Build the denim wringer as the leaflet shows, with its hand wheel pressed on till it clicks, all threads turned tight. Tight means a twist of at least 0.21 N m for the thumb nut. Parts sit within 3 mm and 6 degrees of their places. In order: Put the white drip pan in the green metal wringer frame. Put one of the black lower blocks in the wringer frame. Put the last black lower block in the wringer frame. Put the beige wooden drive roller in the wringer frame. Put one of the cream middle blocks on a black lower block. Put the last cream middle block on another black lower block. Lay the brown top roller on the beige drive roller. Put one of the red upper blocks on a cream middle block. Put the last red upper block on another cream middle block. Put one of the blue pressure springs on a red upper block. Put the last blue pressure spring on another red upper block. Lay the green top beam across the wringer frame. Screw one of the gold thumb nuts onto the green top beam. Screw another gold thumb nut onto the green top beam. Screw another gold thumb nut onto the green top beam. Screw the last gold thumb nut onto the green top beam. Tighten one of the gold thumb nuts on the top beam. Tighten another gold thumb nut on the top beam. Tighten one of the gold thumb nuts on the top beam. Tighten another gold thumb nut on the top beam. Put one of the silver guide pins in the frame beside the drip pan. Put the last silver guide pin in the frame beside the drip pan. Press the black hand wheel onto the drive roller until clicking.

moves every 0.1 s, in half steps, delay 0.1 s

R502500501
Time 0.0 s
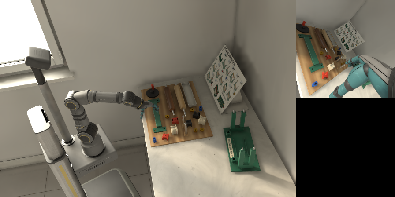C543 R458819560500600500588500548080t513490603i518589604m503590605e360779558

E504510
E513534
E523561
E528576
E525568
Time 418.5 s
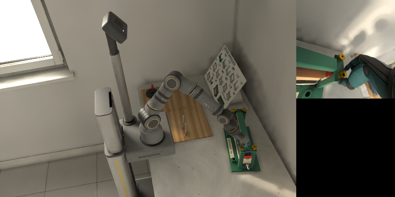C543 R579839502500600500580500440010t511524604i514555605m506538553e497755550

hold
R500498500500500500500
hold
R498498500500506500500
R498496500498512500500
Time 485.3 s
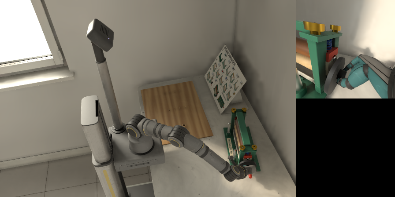C543 R586869488507581558600495495012t513522604i513556605m506538552e496793491

R502500498t500507498i501493498
Rm500499501
R502500498
Ri501494499
Rt500508499
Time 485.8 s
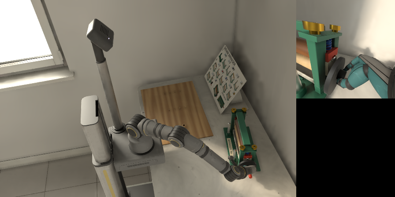C543 R586869488507581558600495495013t513521604i513555605m506537554e497794491

hold
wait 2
R502500500
R504500500
hold
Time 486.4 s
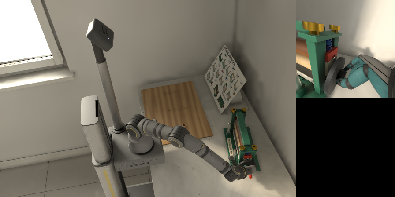C543 R586869488507581558600495495013t513521605i513555605m506537554e497794491

R504500500
hold
hold
hold
Rt499506499i500495499
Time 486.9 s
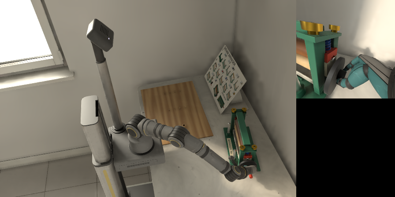C543 R586869488507581558600495495014t513520605i513556606m506537554e497794491

Rt500502500i500498500
Rt500499500i500501500
Rt500499500i500501500
Rt500498500i500502500
Rt500498500i500503500
Rt500495500i500506500m500500501
Rt500495500i500507500m500499505
Rm500500505
Rm499500505
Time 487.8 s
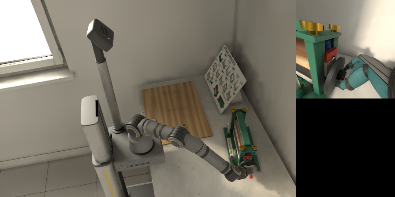C543 R586869488507581558600495495021t513516605i513562606m506537555e497794491

Rm499500504
hold
Rm500500502
hold
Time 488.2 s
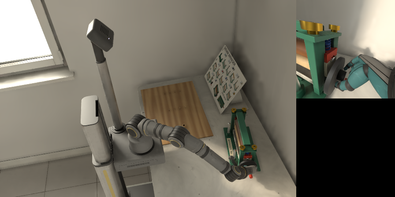C543 R586869488507581558600495495024t513514605i513565606m505536561e497794491

R500498498m500500501
R498490492
R496478486
R493460478
R487444472
R483432470
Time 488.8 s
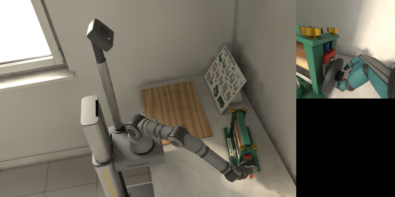C543 R586866486507581558600495495024t513514605i513565606m505536562e496793491

R479426467
R467424473
R453422477
R439416480
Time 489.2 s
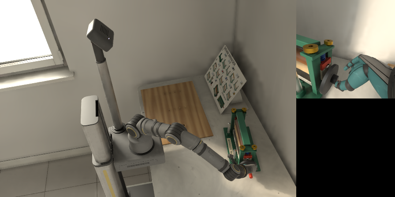C543 R583855481507581558600495495024t513514605i513565606m505536562e493786490

R433412480
R438420482
R450436487
R468460493
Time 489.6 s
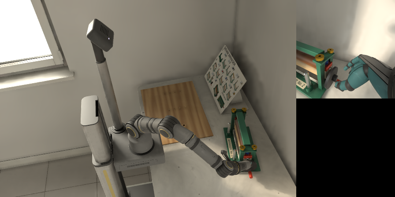C543 R573842478508581557600494495024t513514605i513565606m505536562e485773491

hold
hold
hold
hold
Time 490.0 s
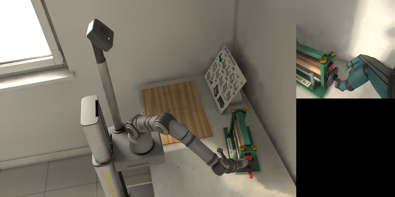C543 R569837477507581558600495495024t513514605i513565606m505536562e482769491

hold
hold
hold
hold
